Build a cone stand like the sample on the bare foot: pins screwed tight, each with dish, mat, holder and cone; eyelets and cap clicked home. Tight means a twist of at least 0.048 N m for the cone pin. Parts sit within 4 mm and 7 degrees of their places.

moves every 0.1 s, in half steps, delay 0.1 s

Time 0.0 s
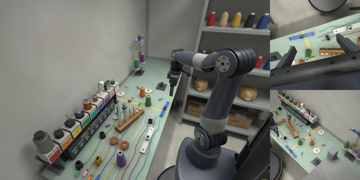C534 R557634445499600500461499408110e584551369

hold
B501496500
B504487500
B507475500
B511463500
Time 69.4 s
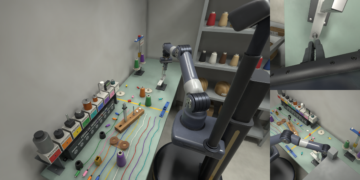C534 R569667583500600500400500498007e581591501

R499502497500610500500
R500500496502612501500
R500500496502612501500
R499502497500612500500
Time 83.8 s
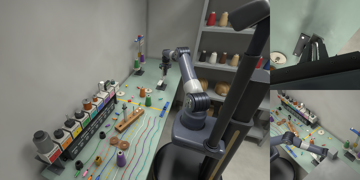C534 R569682583500600500593500536018e581595504

hold
R499498497500500500510
R499498497500500500508
hold
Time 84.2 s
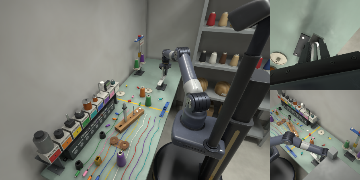C534 R569682583500600500594500535027e581596504

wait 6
R501500498
hold
hold
R501498498
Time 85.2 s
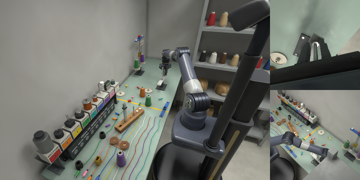C534 R569682583500600500594500535026e581596504

R501494498
R501478498
R501458498
R501440498
R501426498
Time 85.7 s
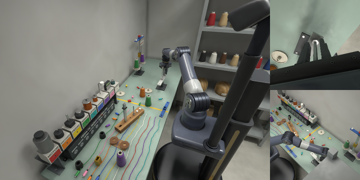C534 R569678583500600500594500535026e581594503

R501424498
R499422497500498500500
R495412491500492500500
R489408478500484500500
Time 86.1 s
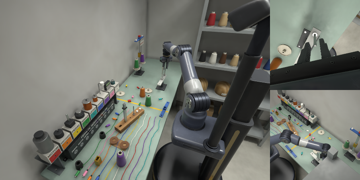C534 R569662583500600500593500536026e581590500

R476410458500468500500
R462426435500452500500
R451450419500440500500
R448468412500432500500
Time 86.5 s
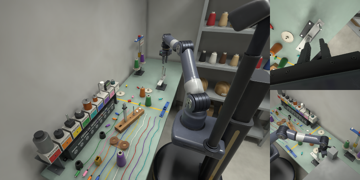C534 R564644574500600500583500556026e580579491

R446486409499428502500
R446496409497428501500
R443504406498426499500
R445510406500426500500
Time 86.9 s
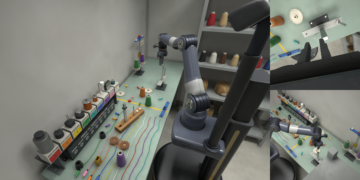C534 R552640555500600500543500590026e577567475

R448514410499426502500
R446516409499424502500
R446520411500426500500
R448522412498428499500
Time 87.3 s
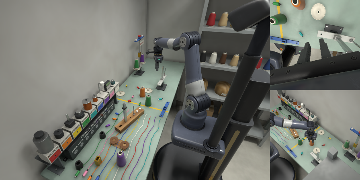C534 R540643534499600500487500599026e575560462

R446524411498426499500
R448526412499426502500
R448528412499426502500
R448528412497424501500
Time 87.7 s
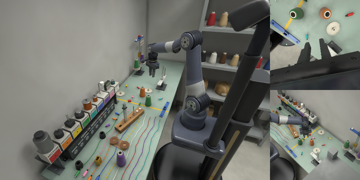C534 R529648515499600500437499577026e574557452

R448530412498426499500
R448532412500426500500
R449530414499426502500
R450530415497426501500
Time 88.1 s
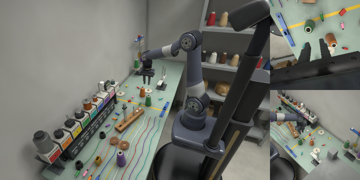C534 R516656493500600500403500524026e570556445

R449532414498426499500
R447534413500426500500
R449536412499426502500
R452534416499428502500
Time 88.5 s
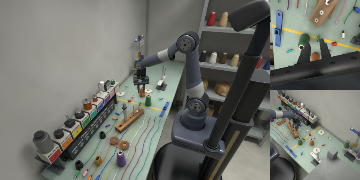C534 R506662477500600500403500475026e566556442

R453532420500430500500
R456530428498436499500
R468520450497456501500
R481512466499470502500
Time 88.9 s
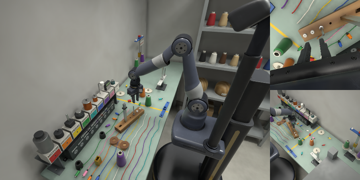C534 R495670458500600500431500427026e556559438

R492504484
R500502496500496500500
hold
hold
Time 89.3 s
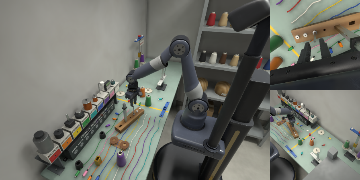C534 R493672455500600500439500421026e555559437

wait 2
R501498503
R500498504
hold
R502500501
